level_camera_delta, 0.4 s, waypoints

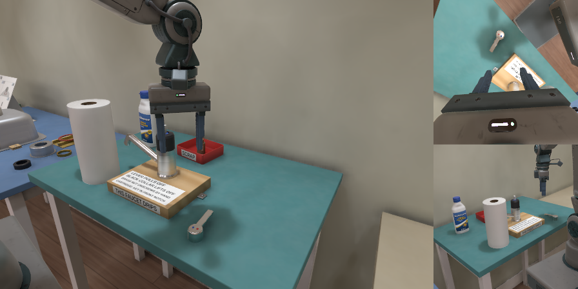R -70 206 497, -1 100 1, -97 0 -24, 63. Camera 385, 0 38 92, 100 -1 0

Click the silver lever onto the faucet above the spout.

R527588437499559500500
